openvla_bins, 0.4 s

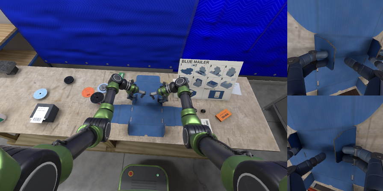R 97 32 977, -32 50 80, 94 22 25, 36, tips 0 -29 130, 12 24 131, -12 23 130. L -40 19 985, 32 53 79, 95 -14 -29, 36, tips 0 29 130, 12 -24 130, -12 -24 130. Base. Head 3 57. Camera 1791, 0 -54 -84

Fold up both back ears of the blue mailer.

126 139 145 128 128 128 82 128 128 128 128 129 128 128 131 128 131 140 145 128 128 128 83 128 128 128 128 126 128 128 127 128 128 128 128 128 128
